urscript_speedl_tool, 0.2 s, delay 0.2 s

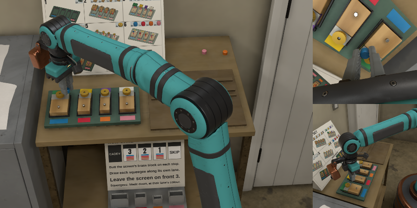R -297 1127 1263, 0 100 0, -57 0 -82, 17. Camera 1211, 0 69 73, 100 1 0

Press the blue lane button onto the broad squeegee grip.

speedl(in_tool([0.017, 0.038, 0.054, -0.01, -0.01, 0.46]), a=5)
rq_move(254)
